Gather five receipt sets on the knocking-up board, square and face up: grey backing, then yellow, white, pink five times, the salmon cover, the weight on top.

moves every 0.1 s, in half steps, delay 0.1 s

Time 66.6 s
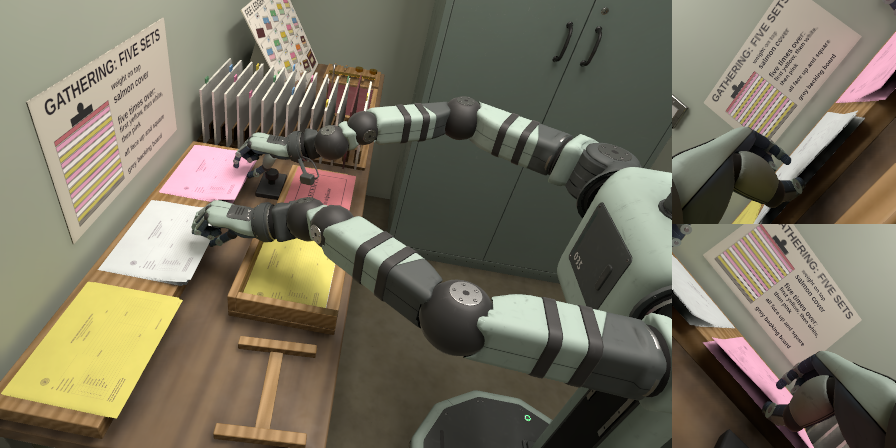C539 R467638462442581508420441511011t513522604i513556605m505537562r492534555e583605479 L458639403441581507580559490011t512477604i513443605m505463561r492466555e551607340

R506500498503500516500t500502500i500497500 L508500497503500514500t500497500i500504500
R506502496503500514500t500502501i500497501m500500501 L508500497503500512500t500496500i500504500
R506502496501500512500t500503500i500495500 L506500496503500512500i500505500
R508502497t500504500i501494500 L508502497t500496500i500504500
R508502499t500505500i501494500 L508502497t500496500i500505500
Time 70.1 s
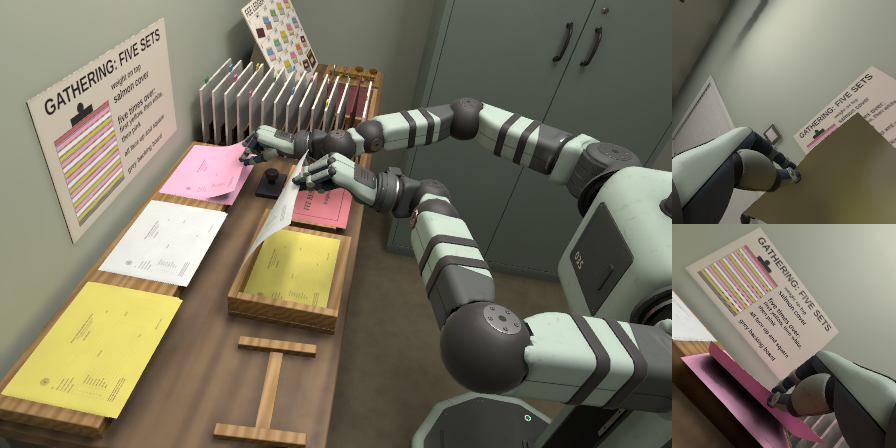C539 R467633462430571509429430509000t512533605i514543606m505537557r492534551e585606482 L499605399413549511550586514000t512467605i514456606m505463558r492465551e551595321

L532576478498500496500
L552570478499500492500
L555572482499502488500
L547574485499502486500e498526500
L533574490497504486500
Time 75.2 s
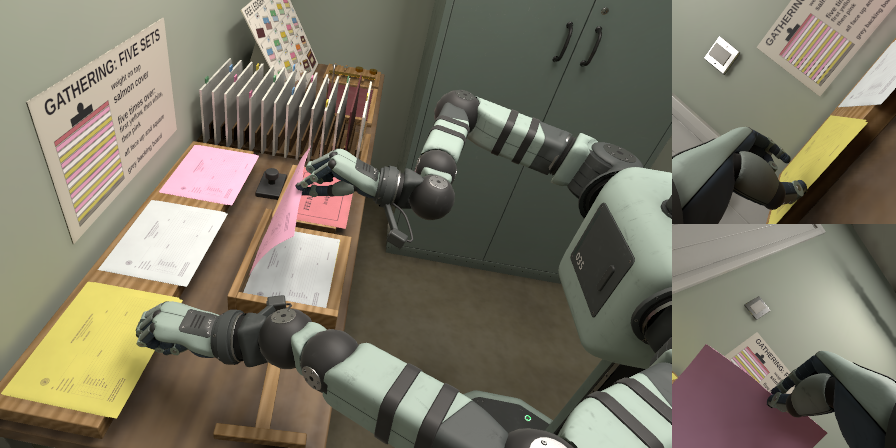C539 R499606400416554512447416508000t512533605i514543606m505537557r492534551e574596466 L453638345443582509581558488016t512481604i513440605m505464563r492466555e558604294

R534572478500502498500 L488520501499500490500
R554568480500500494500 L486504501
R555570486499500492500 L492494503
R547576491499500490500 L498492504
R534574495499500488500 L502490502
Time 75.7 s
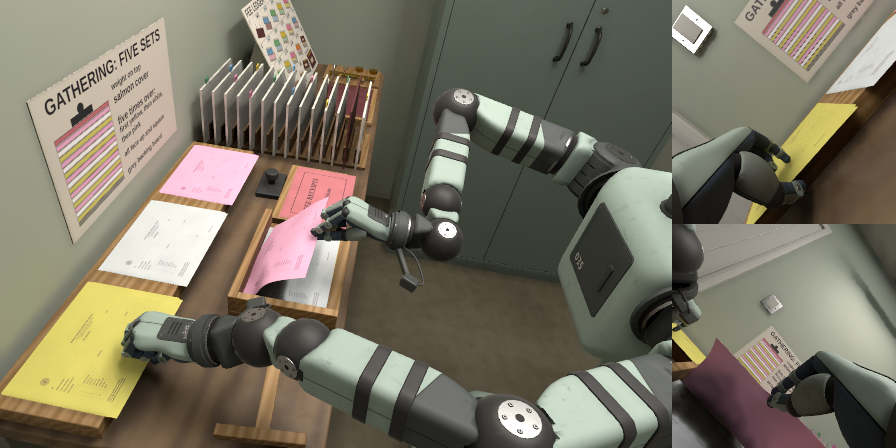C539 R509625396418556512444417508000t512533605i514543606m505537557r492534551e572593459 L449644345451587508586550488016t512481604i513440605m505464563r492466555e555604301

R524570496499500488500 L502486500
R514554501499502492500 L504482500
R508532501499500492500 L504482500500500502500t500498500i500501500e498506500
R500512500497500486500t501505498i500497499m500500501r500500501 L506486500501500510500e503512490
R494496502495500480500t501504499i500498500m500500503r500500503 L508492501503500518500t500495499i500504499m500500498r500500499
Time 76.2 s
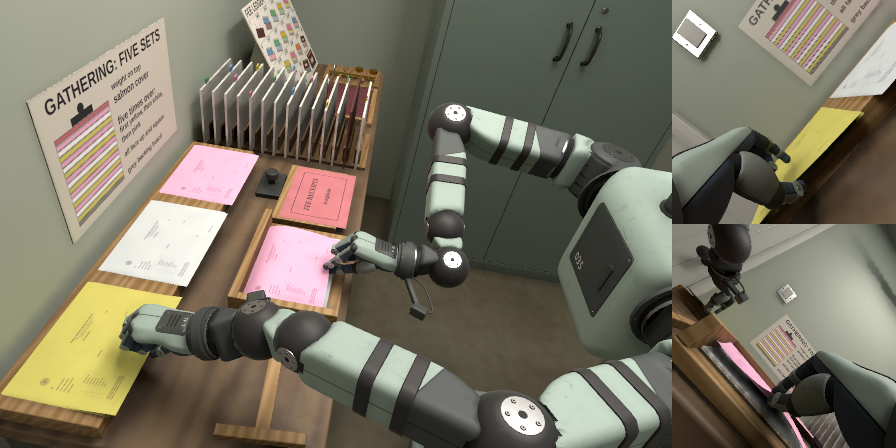C539 R514642395424564511437423509000t512533605i514543606m505537557r492534551e570600457 L449640346450586508585551488016t512480604i513440605m505464563r492466555e555603301

R494490504496500478500t501499499i500504500m500500505r500500504 L510494501502500522500t500497500i500502500m500500499r500500501
R498492506498500478500t501495499i499508499r500500504 L510496499503500520500t500496500i500504500m500500501r500500501
R508496505499500484500t501492499i499512499 L508498499503500518500m500500501
R520494501t501494500i499509499 L506500500503500516500t500497500i500504500
R530476496501500508500t500497500i499504500 L506500500503500514500t500497500i500504500r500500499
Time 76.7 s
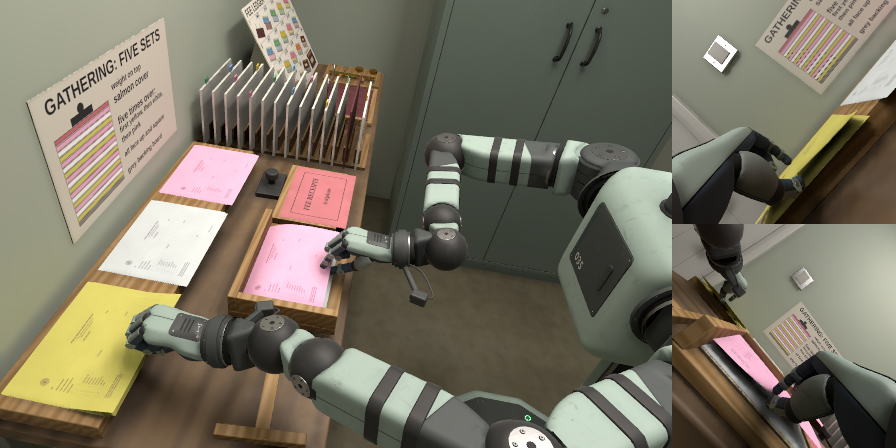C539 R514642395438578510423437511001t513529604i513549605m505537562r492534555e575620463 L450639345436576509575565489009t513475604i513444605m505464562r492466556e557607296

R534460497503500520500 L508500501501500510500t500496500i500504500
R524454498504500526500 L508500501502500506500i500504500
R510458499502500526500 L508502501t500496500i500504500
R502474500501500516500 Lt500496500i501504500
L504496500t500496500i501505500
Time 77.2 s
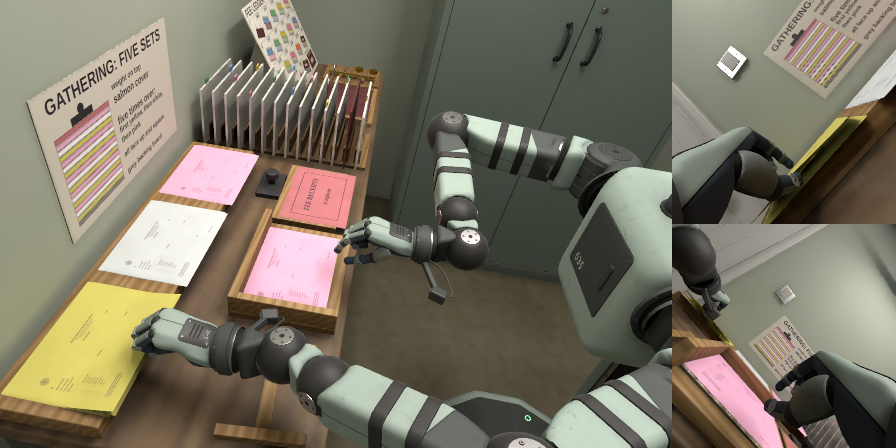C539 R519631394425565511436424509006t513526604i513553605m505537562r492534556e572603461 L451640345430571510570571490000t513470604i513451605m505464562r492466555e558609294

L502488502t500496500i501505500
L500476502t500496500i500505500
L496468502t499496500i500505499
L496466502t500495500i501506499
L498478502t500494499i501506498
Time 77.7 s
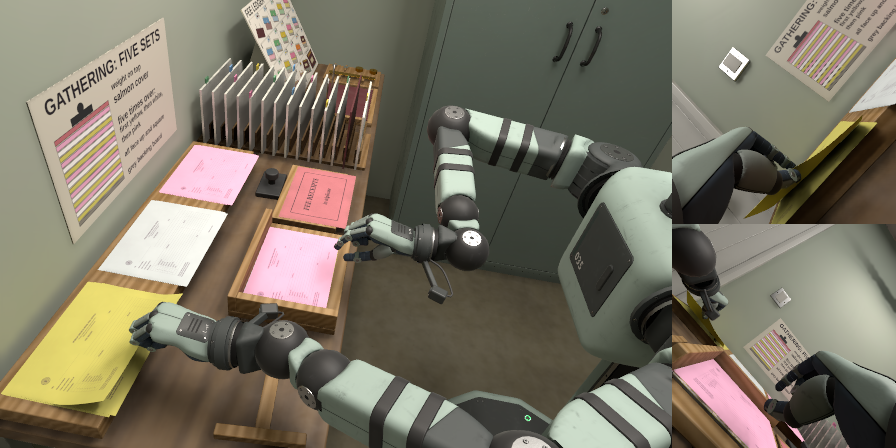C539 R519631394424564511436424509006t513526604i513553605m505537562r492534556e572603461 L451636345430571510570571490000t513467605i514455606m505464562r492466555e558607294

Lt500493499i501505498
L502496502t501491498i501507498m500500499r500500499
Lt501491497m500500498r500500498
Lt501490497i501507498m500500497r500500498
Lt501491497m500500497r500500498
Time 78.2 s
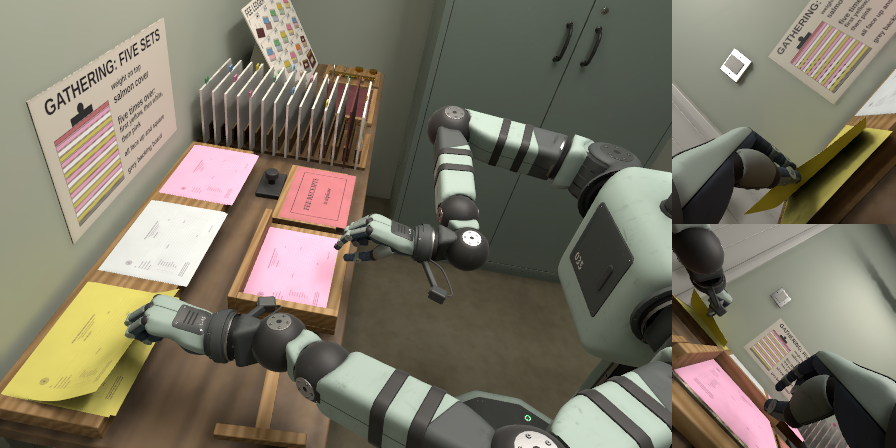C539 R519631394424565511436424509006t513526604i513553605m505537562r492534556e572603462 L450633345430571510570571490000t512467606i514456606m505464562r492466554e558606294

L504496502r500499498
L504496504m500500498
hold
Lr500500499
hold
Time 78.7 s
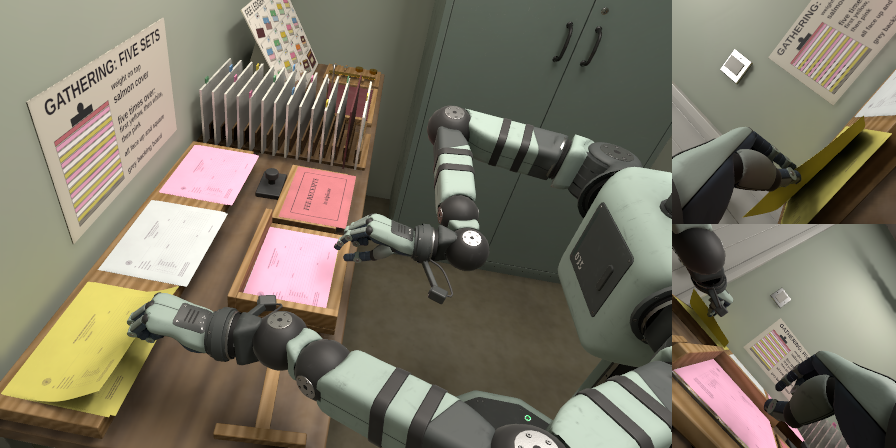C539 R519631394424565511436424509006t513526604i513553605m505537562r492534556e572603462 L450633346430571510570571490000t512467606i514457606m505463558r492465551e558605294

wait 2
R496486522500500502500t500496500i500504500 L512472499506496504500
R487472543502498502500t500493500i500507500 L522446500511492509500e507496484
R475470564i500506500 L532424502515490511500e511490481
R466478576 L542418507515490513500e512488479
R460482583498500498500 L551416516515490513500
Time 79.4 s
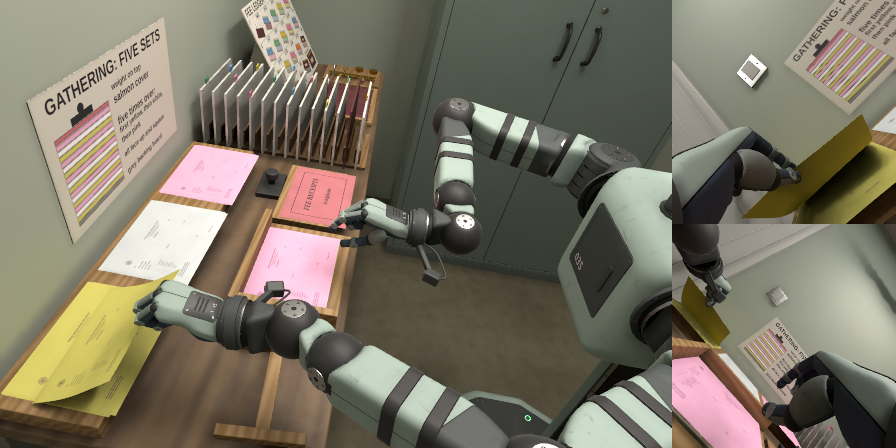C539 R516627402424564511437423508014t513520604i513558605m505537562r492534556e576601470 L454623346426566512567575499000t512467606i514457606m505463558r492465551e559604291

R453486587 L560422529513492513500
R451492589498498496500 L567432547507494513500
R449494587500498496500 L570446561505494510500
R447500588500500496500 L571460573503496508500e484494529
R446500584498500494500 L568472579502498506500
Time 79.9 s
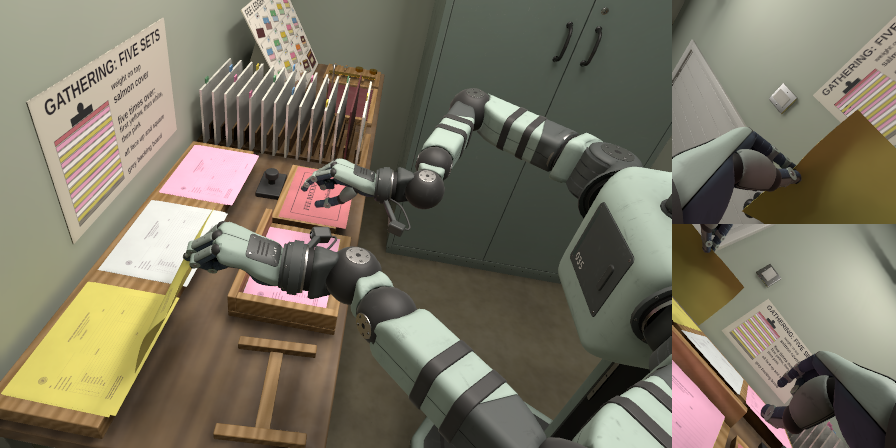C539 R503624426426566510434425508016t513519604i513559605m505537562r492534556e588602485 L470603356418556512557581511000t512467606i514457606m505463558r492465551e561599289

R444506582499500492500 L566482583
R444508580498500494500 L564486585500498502500
R440510576498502494500e498504500 L562494587500498502500
R438514574499502492500e490512493 L562498589
R443520562499500490500 L556504584
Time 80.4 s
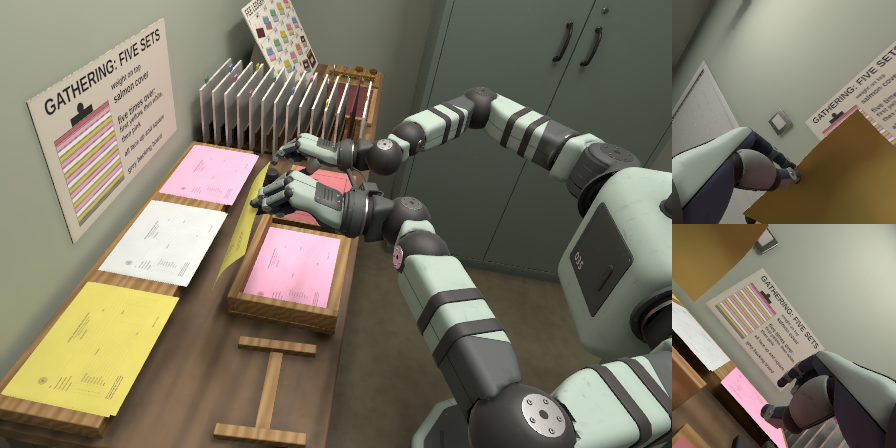C539 R487627448430571510430429510016t513519604i513559605m505537562r492534556e593603489 L487598379416553511554583513000t512467606i514457606m505463558r492465551e555598302

R450520550499500492500 L552512578500498500500
R461514533498502494500 L543528563
R474512522498502494500 L533548545
R487506507 L521564516
L517574489
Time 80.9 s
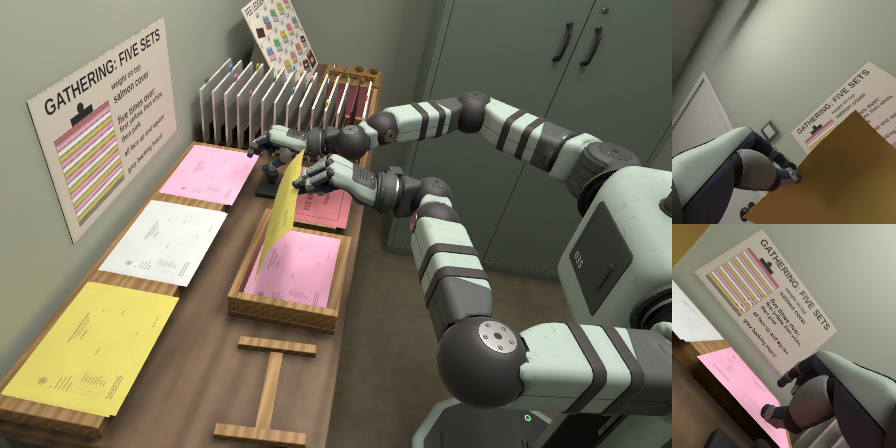C539 R474632461436576509425435511016t513519604i513559605m505537562r492534556e589604486 L499605398416552510553583513000t512467606i514457606m505463558r492465551e551598320

L532574476500502496500
L552570476501502492500
L556574480501500490500
R502498500 L545574487499500490500
L533574492495504490500
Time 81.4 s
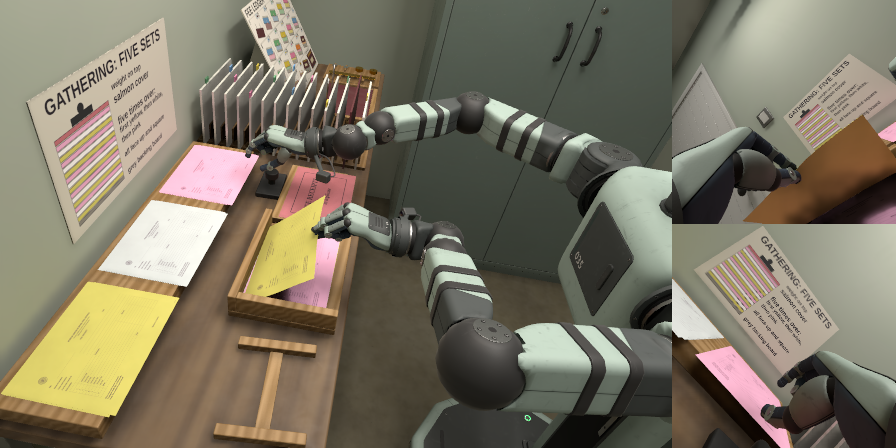C539 R474632461436576509425435511016t513519604i513559605m505537562r492534556e588604486 L509625394418556512557581513000t512467606i514457606m505463558r492465551e551599319

L523568494493506489500
L514552497491508491500
L508536499489508491500i501506498
L500512500485510487500t501494498i501503499m500500501r500500501
L494496502483512483500t501495498i500502499m500500503r500501503
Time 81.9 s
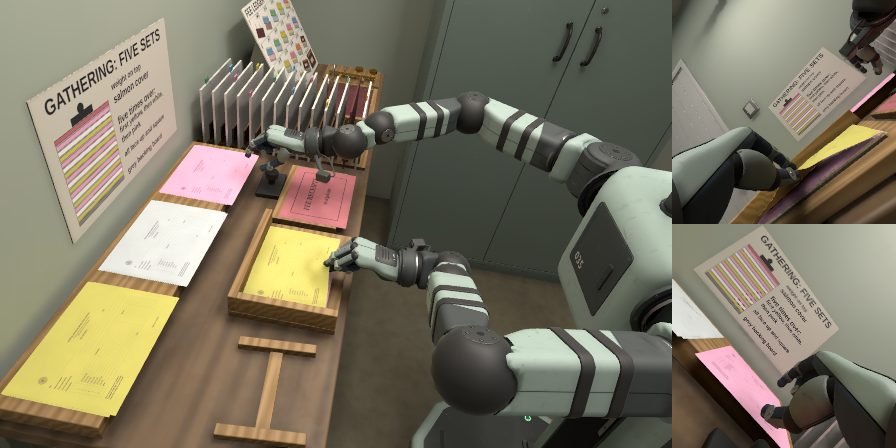C539 R474632461436576509425435511016t513519604i513559605m505537562r492534556e588604486 L514641393424564512564576504000t512467606i514457606m505463558r492465551e550603320

L494490502484510479500t501500499i500497500m500500504r500501504
L498492498488508477500t501504499i499491500m500500504
L506496494493504483500t501507498i498485500r500500502
L517496493497502492500i498489499
L520494495t500504500i499496500
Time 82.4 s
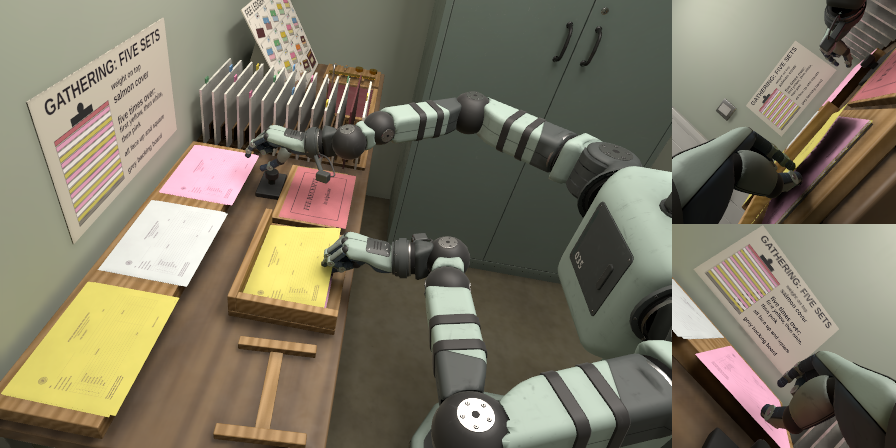C539 R474632461436576509424435511016t513519604i513559605m505537562r492534556e588604486 L514641393438578508577563490001t513471605i513451606m505464562r492466555e554621311

L516488497502500502500i500499500
L506470498503502512500t500504501i500497500
L494452500503506520500t500506500i500495500
L470446504502506522500
L443450510504506522500
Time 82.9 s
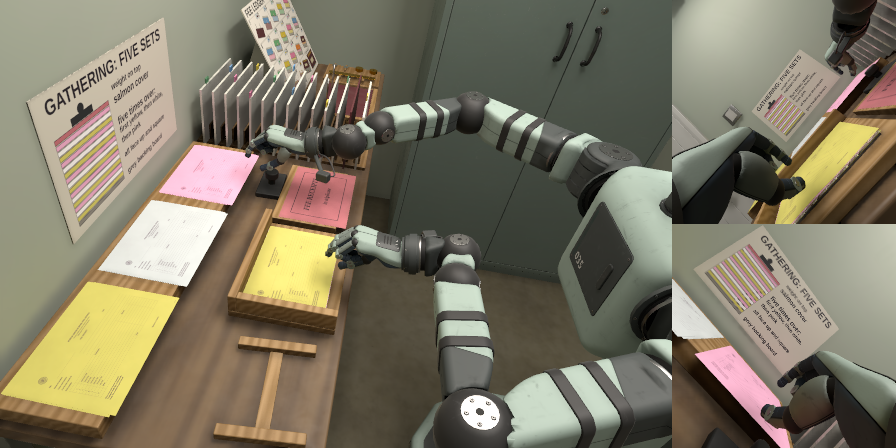C539 R474632461436576509425435511016t513519604i513559605m505537562r492534556e588604486 L516635393433573510572568488012t513478605i513443605m505464563r492466555e553616310

L423460514505506518500
L411472513503504514500
L405488513501502508500
L403496515e496492530
L403508515500500496500
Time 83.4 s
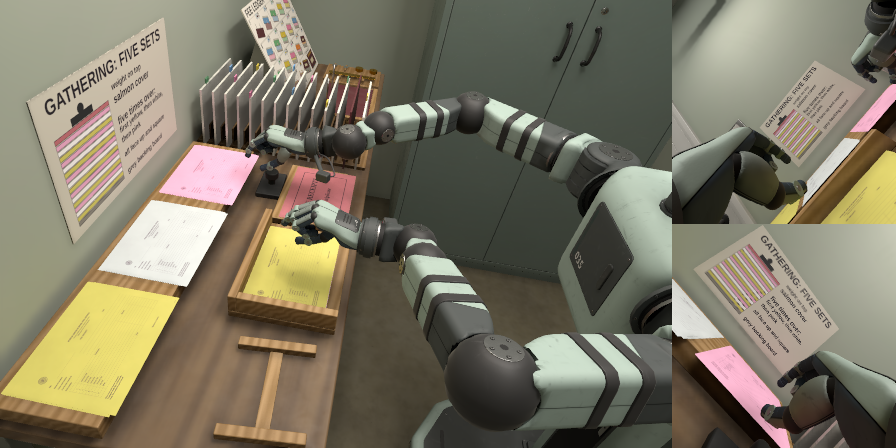C539 R474632461436576509425435511016t513519604i513559605m505537562r492534556e588604485 L494626397423562515561578488016t513481604i513441605m505464563r492466555e552597314

L405516515499500492500
L415520514497498488500
L429520513497496484500
L447518510498494478500
L466516505498494478500
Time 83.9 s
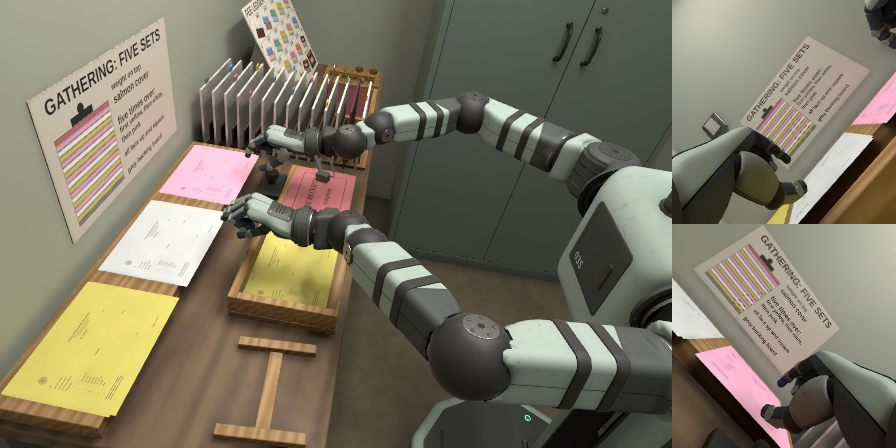C539 R474632461436576509425435511016t513519604i513559605m505537562r492534556e588604486 L470630401428569512568573487016t513481604i513441605m505464563r492466555e550602325

L484510501497496484500
hold
hold
hold
hold
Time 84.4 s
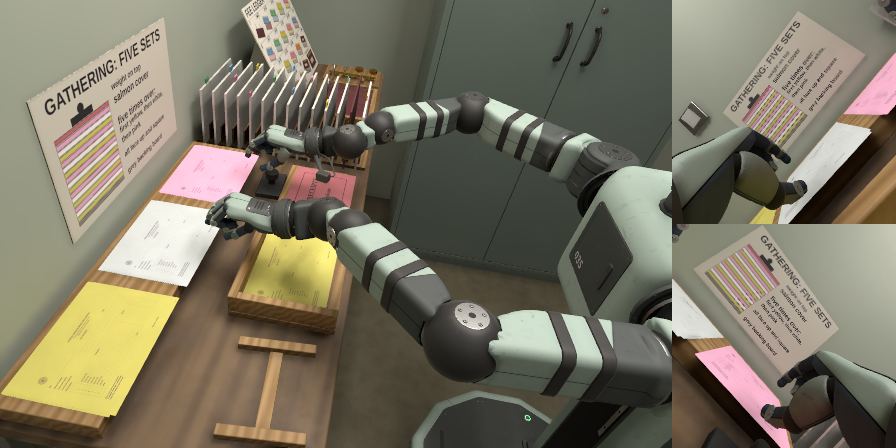C539 R474632461436576509425435511016t513519604i513559605m505537562r492534556e588604486 L465632402437577509576564488016t513481604i513441605m505464563r492466555e550605331

L502500498
R500498496 L502500496
R500496494 L502500494
R502496494
hold
hold
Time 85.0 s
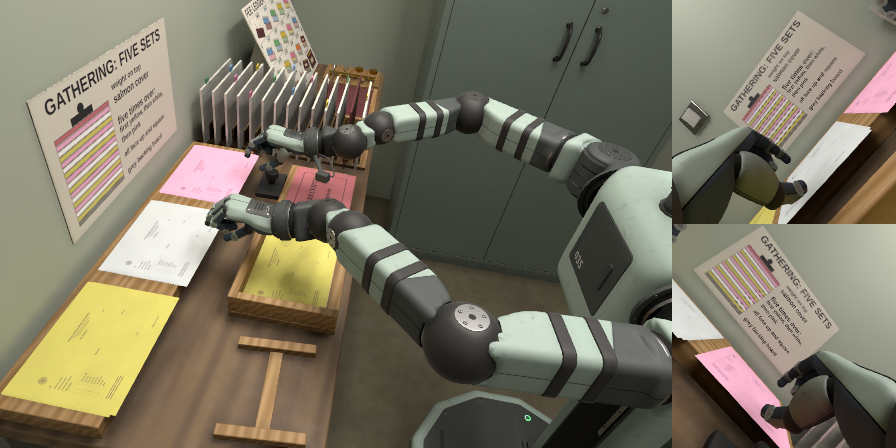C539 R473632461436576509425435511016t513519604i513559605m505537562r492534556e588604485 L465633401436577509576564488016t513481604i513441605m505464563r492466555e550605330

hold
R478524502499500488500 L478522502499500490500
R458550505498500476500 L458546505498498478500
R464554501496502476500 L466552503498498476500
R484542499497502482500 L484542501497500482500
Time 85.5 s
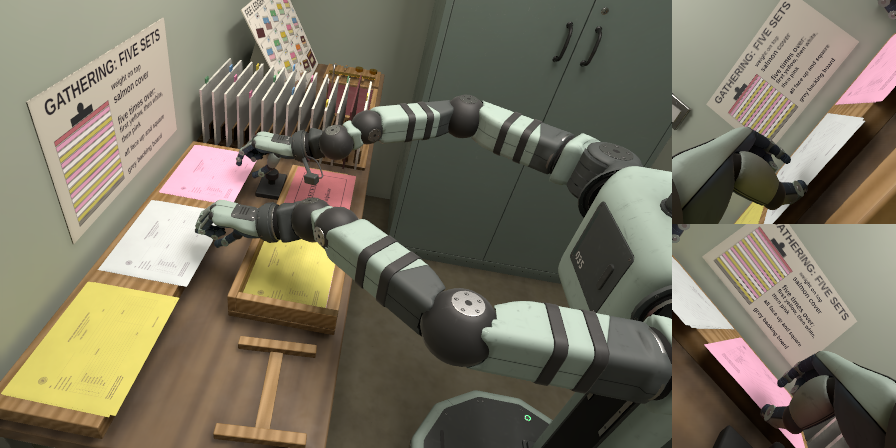C539 R468639462445583508418444512016t513519604i513559605m505537562r492534556e583604480 L459640402445583508582556488016t513481604i513441605m505464563r492466555e551606337

R492518499499500490500 L490518499499500490500
R490502501 L488500499
R492496499 L492496499
R496494498 L498494498
R502488498 L502490496
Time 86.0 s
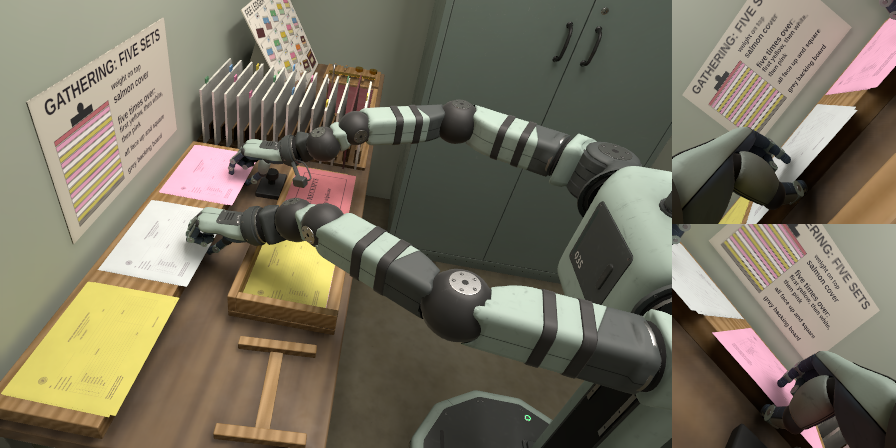C539 R465643462451587507414450513016t513519604i513559605m505537562r492534556e579605474 L456644403451587507586550488016t513481604i513441605m505464563r492466555e553607346

R504484498 L506484496
R504482498 L506482496
R504482496t500502500i500499500 L504482496500500502500t500498500i500502500
R506486496503500510500i500498500e505510508 L506486496501500510500i500503500
R506490496505500518500t500504499i500496499m500500498r500500498e511522517 L508490495503500518500t500496499i500505499m500500498r500500498
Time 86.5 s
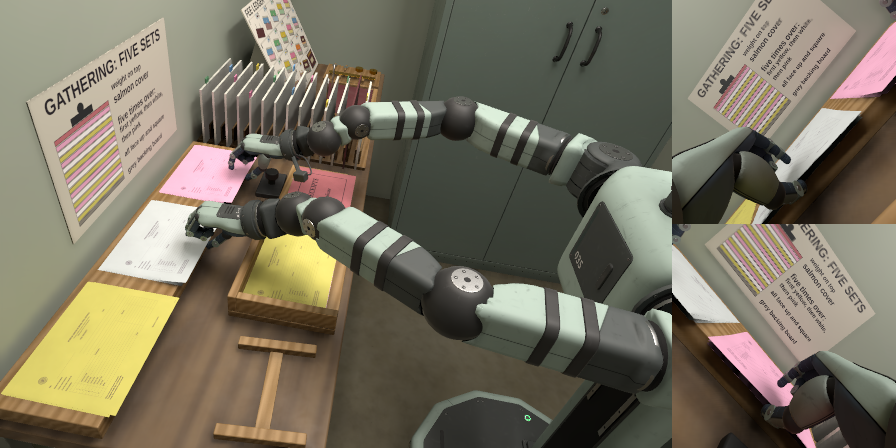C539 R465640462449586508415449513015t513520604i513559605m505537562r492534556e579603474 L456640403449586507585551488015t513480604i513442606m505464563r492466555e553605346

R508494499503500520500t500502500i500498500m499500500r499500500 L510496495504500522500t500498500i500503500m499500500r500499500
R510494497503500520500t500504500i500496500m500500501 L510498497505500520500t500496500i500504500r500500501e496518476
R510498497503500518500m500500501r500500501 L508500497503500518500i500504500m500500501r500500501e499516488
R506500496503500516500t500503500i500496500 L508498497503500516500t500497500i501505500e499510490
R506502498503500514500t500503500i500496500 L506500496503500514500t500497500i501504500e501510492
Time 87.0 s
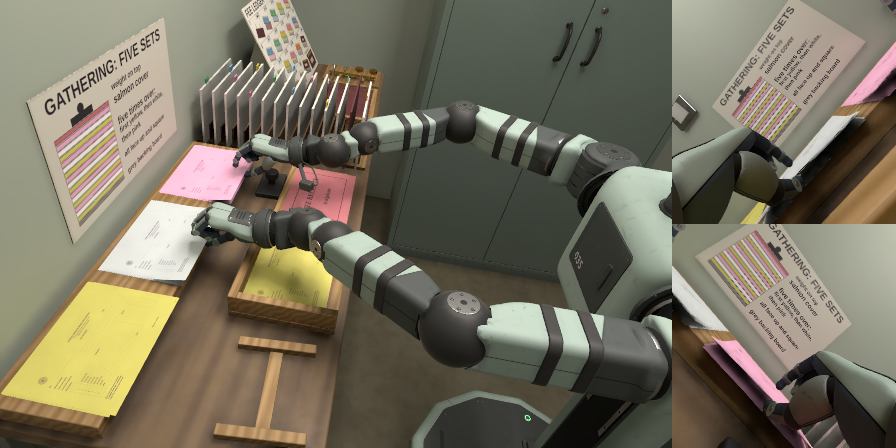C539 R466638462435576510425434511008t513524604i513554605m505536562r491534556e583607480 L457639402434575509574566489007t513475604i513448605m505464562r492466556e551608338

R506500498501500512500t500503500i500496500 L506502496501500510500t500497500i501505500
R508502497t500503500i500496500 L508502497t500497500i500505500
R508504497t500503500i501495500 L508502497500500502500t500496500i500505500
R506500496t500503500i501495500 L506500496i500505500
R504496498t500504500i501495500 L504496498t500496500i501505499
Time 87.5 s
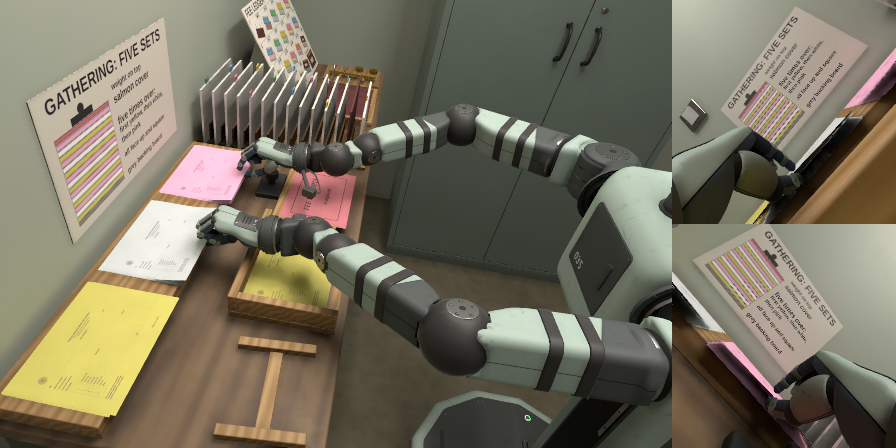C539 R467639462430571511430429510001t513529604i514548605m505537562r492534556e584610481 L458640402430571509570571490000t513471604i514454606m505464562r492466555e551609336

R502486498i500495500 L500488498t500496500i501505498
R498476498t499504500i500495499 L500478498i501505498
R496468500t500504500i501495499 L498470498t499495500i500503499
R496466500t500504500i501495498 L496466498t499494500
R498476498t500505500 L498476498t500493499
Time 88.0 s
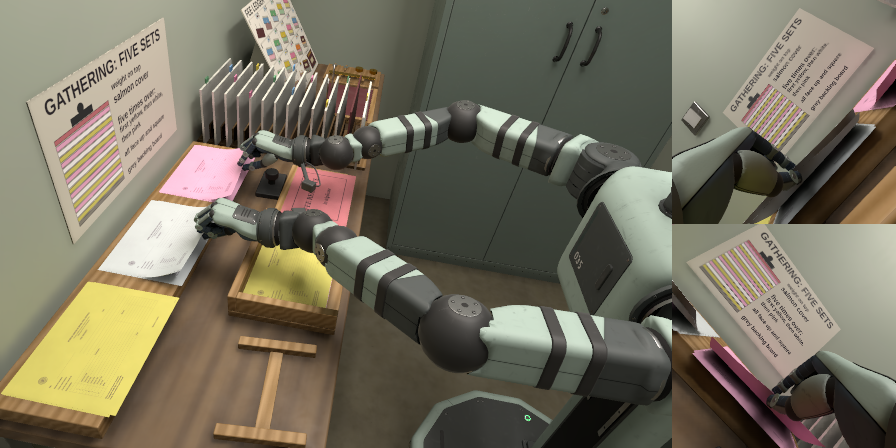C539 R466634462430571511430429511000t513532605i514544606m505537562r492534556e584608481 L457635402430571509570571490000t513469605i514456605m505464562r492466555e551608336

Rt500506499 L500490498t500492499
Rm500500499r500500499 Li500503499
Rt501506497i501494498m500500498r500500497 Lt501492497i501506498m500500498r500500498
Rm500500497 Lm500500497
Lr500500497
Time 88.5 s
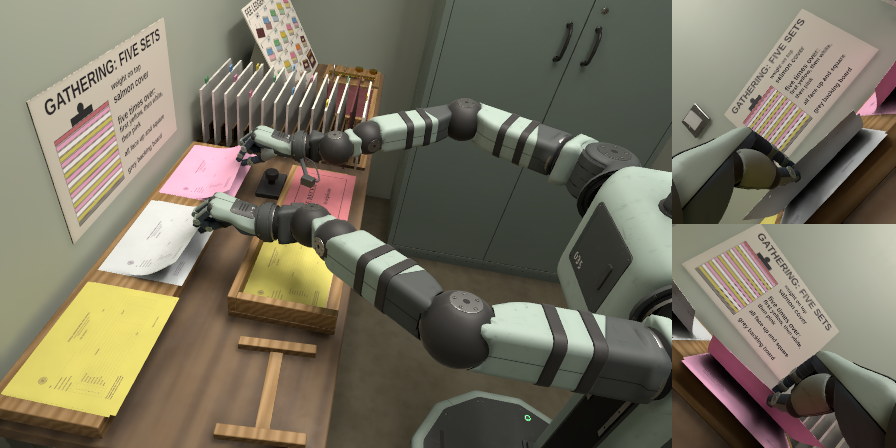C539 R466633462430571511430430511000t513532605i514544605m505537561r492534554e584606481 L457633403430571509570571490000t512466605i514454606m505464562r492466554e551606336

Rt500507498m500500497r500500498 Lm500500497
L504496496r500500498
Lr500499498
Lm500500499
hold
hold
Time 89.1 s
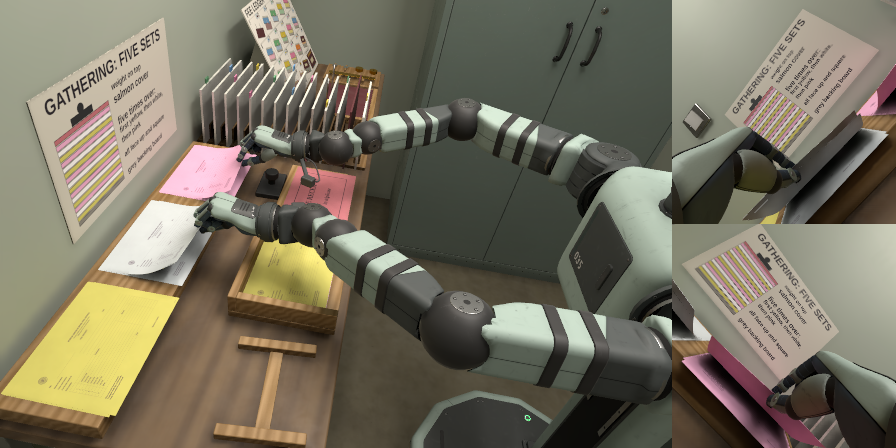C539 R466633462430571511430430511000t513532605i514543605m505537558r492534551e584606481 L457633402430571509570571490000t512467605i514455606m505463558r492465551e551606336

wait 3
L506500496
L508500497
L508500497
L508498497
L502494498t501495499i501504499m500500501r500500501
L496492498t500497499i500502499m500500503r500501503
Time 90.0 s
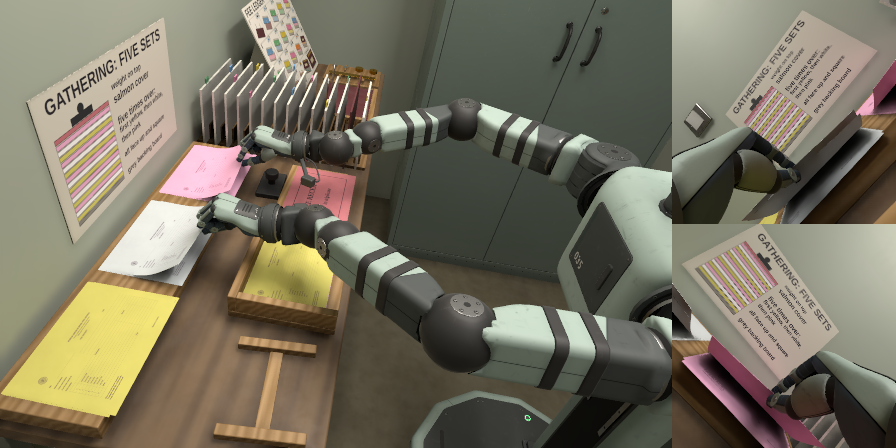C539 R466633462430571511430430511000t513532605i514543605m505537558r492534551e584606481 L459633402430571509570571490000t512467605i514455606m505463558r492465551e551606335

L496494500t500503499i499496499m500500505r500501504
L498498500500500496500t500499499i500500499r500501504
L500506498500500494500t500503500i499497500
L502512496500500494500t500506500i499494500
L504518496498500494500t500509500i499491500
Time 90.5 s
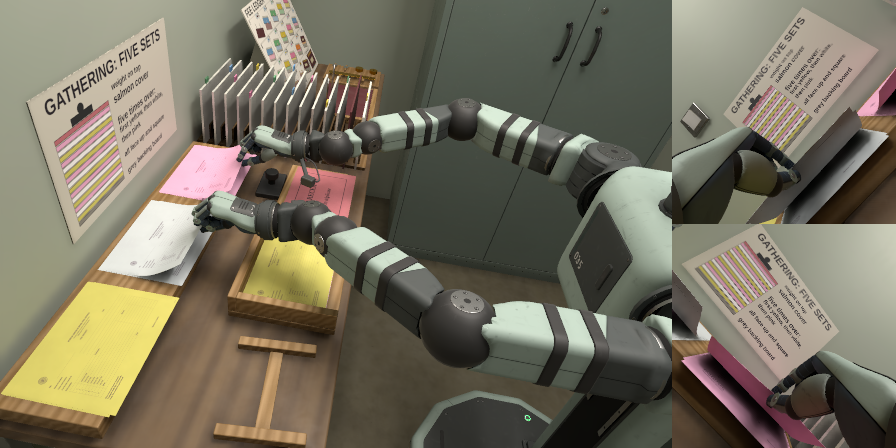C539 R466633462430571511430430511000t513532605i514543605m505537558r492534551e584606481 L457633403432572509572569490000t513468604i514454605m505464562r492466555e551606336

L506520496498500494500
L506520496500500494500
L506520496500500494500t500502500
L504522496
L504520498
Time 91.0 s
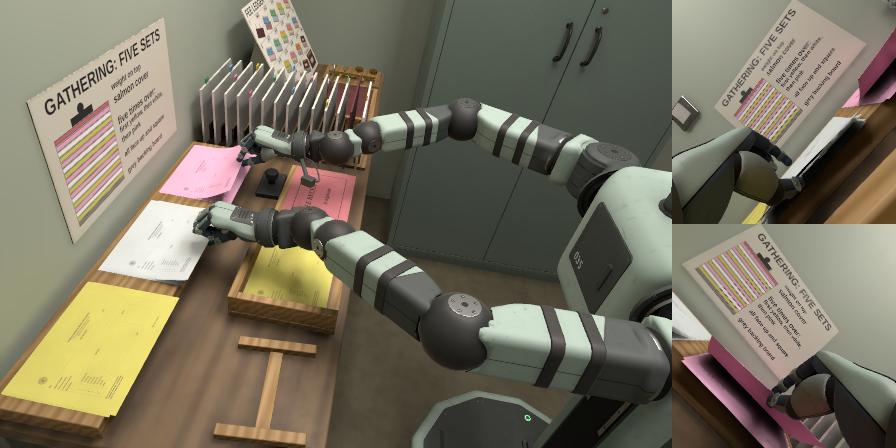C539 R466633462430571511430430511000t513532605i514543605m505537558r492534551e584606481 L458639402436576509576565489009t512476604i513445605m505463563r492466556e551608337

L504518498
L506514496
L510504495
L514492495
L512478495
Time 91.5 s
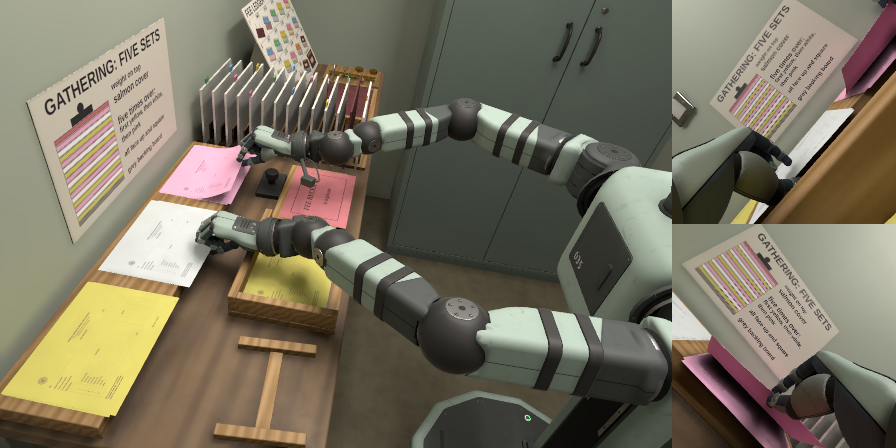C539 R466633462430571511430430511000t513532605i514543605m505537558r492534551e584606481 L459643402436577509576564489010t512477604i513445605m505463563r492466556e551610336

L512466497t500502500i500498500e499494492
L520454495t500504500i500495500e497488484
L531450492t500504500i500496500e498486476
L525464494
hold
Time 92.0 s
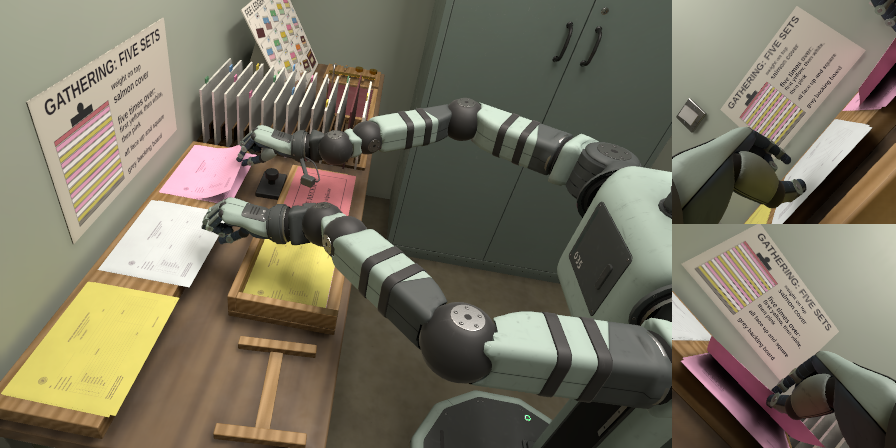C539 R466633462430571511430430511000t513532605i514543605m505537558r492534551e584606481 L464634402436576509576564489015t512480604i513441605m505463563r492466556e550606331

hold
hold
L502498498
hold
hold
L484522501499502490500
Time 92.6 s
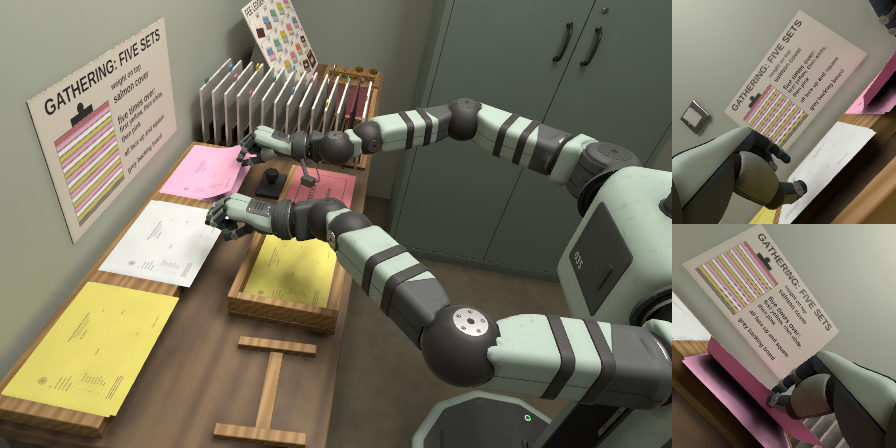C539 R466633462430571511430430511000t513532605i514543605m505537558r492534551e584606481 L465633401436577509576564489016t512481604i513441605m505463563r492466556e550606330

L468546502496504478500
L474552502496504476500
L488540501497502482500
L490522499499500490500
L488504499
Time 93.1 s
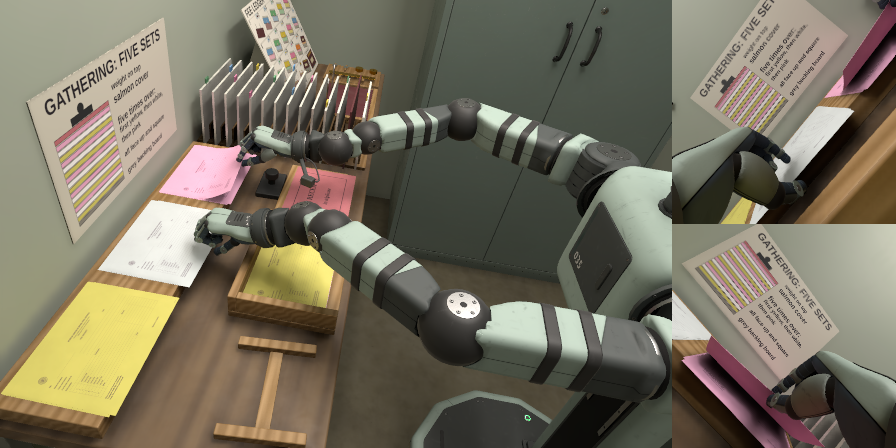C539 R466633462430571511430430511000t513532605i514543605m505537558r492534551e584606481 L459644402450586508585551486016t512481604i513441605m505463563r492466556e551608338

L492496497
L500494496
L504490496
L504484496
L504482496
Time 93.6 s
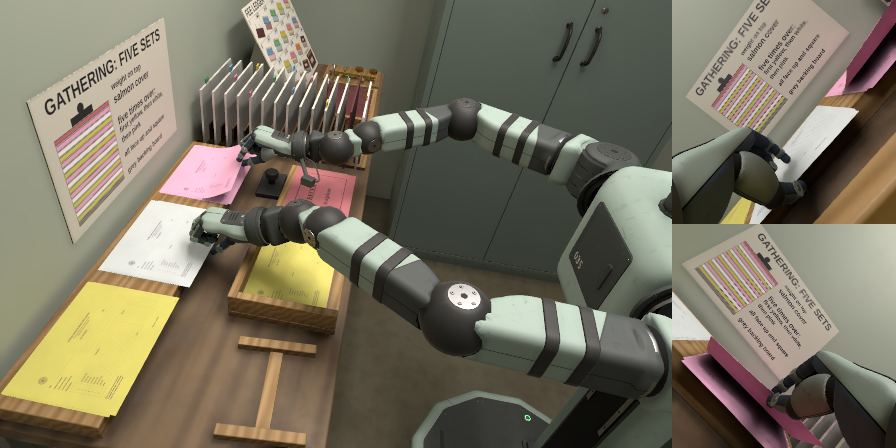C539 R466633462430571511430430511000t513532605i514543605m505537558r492534551e584606481 L458643402450587508585550486016t512481604i513441605m505463563r492466556e552608342

L504482498500500502500t500498500i500501500
L504486496501500510500
L508490497503500518500t500495499i500503499m500500498r500500498
L510494495505500520500t500497500i500502500m499500500r500499500
L508496495505500520500t500496500i500503500m500500501r500500501
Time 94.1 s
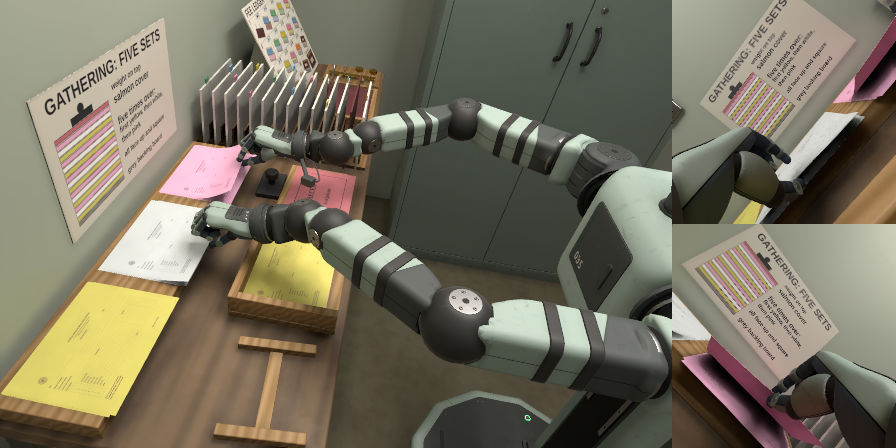C539 R466633462430571511430430511000t513532605i514543605m505537558r492534551e584606481 L458639402443582509580558487012t512478604i513443605m505463562r492466555e551607338

L508498497505500518500m500500501r500500501
L508500499503500516500t500497500i500503500
L508500499503500512500t500496500i500503500
L508502497501500510500i500503500
L508502495502500506500t500496500i500503500e500512496
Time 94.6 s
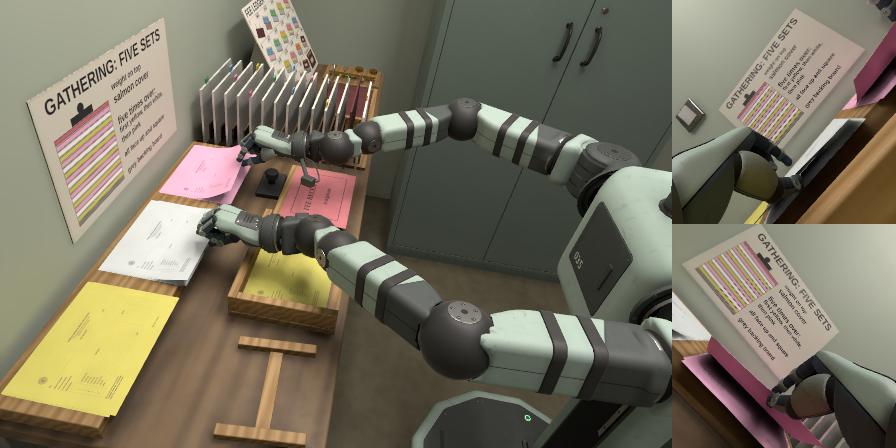C539 R466633462430571511430430511000t513532605i514543605m505537558r492534551e584606481 L460639402432572511571569489006t513473604i513446605m505464563r492466556e551608334

L508502497t500496500i500504500
Lt500496500
L504496498t500496500i500504500
L502488498t500496500i501504500
L498478498t500496500i501504500
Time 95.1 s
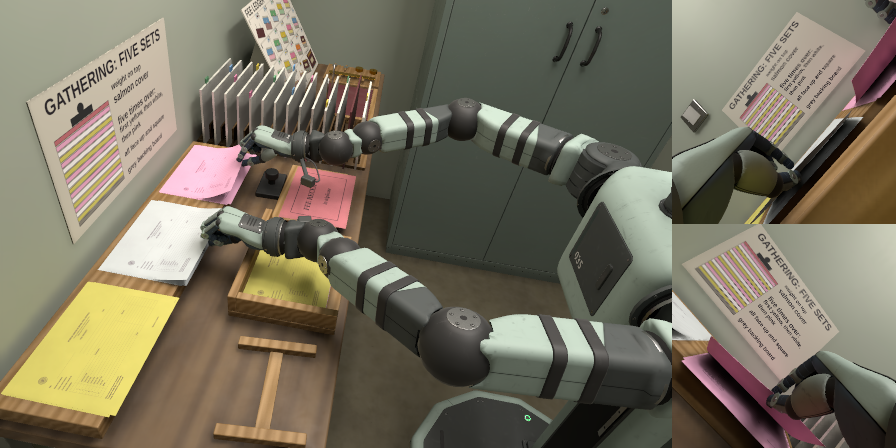C539 R466633462430571511430430511000t513532605i514543605m505537558r492534551e584606481 L460639402430571511570571489000t513467604i513451605m505463563r492466556e551609332

L496468498t500496500i501504500
L496466500t500496500i500504500
L498478500t500495500i500505500
Lt500493499i501506499
Li501508498
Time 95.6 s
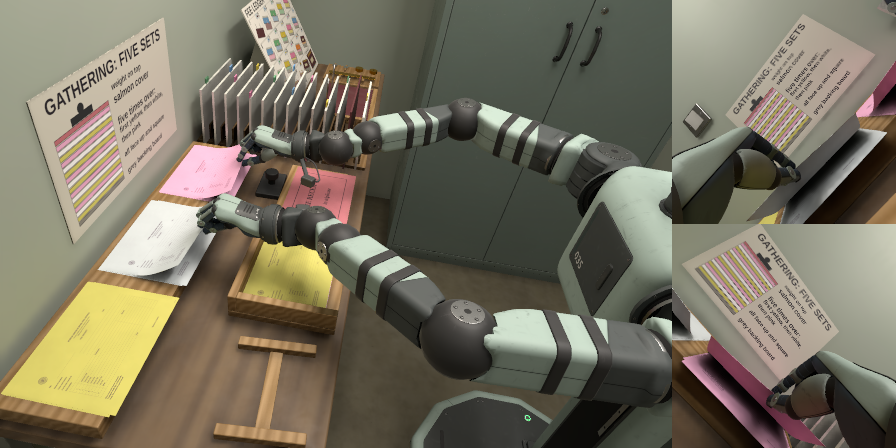C539 R466633462430571511430430511000t513532605i514543605m505537558r492534551e584606481 L459633402430571511570571489000t512466606i513453606m505463563r492466556e550606333

L502498496500500502500t500492498
Lt500490497i501510497m500500498r500500498
Lm500500497
Lr500500497
L504494498m500500497
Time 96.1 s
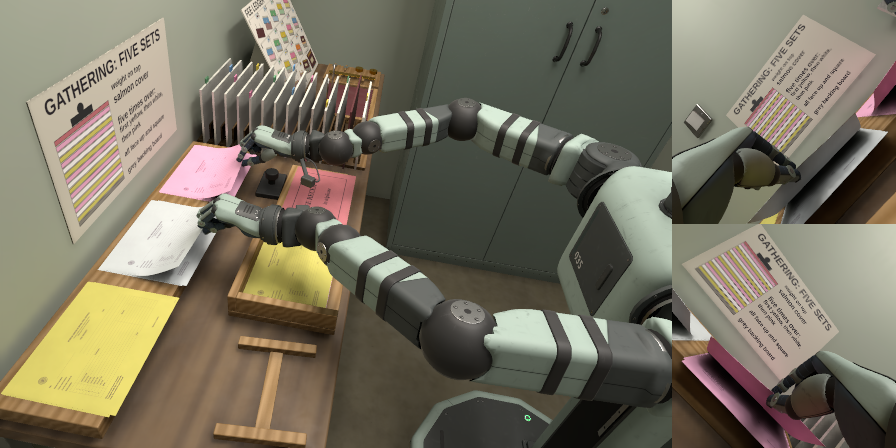C539 R466633462430571511430430511000t513532605i514543605m505537558r492534551e584606481 L459633402430570511569571489000t512466606i513454606m505463560r492466554e550606333

L510476497506496504500r500500498
L518454495513494509500m500500498r500499498
L527436494515492513500
L535426493515490515500
L543422493515490517500e499484484
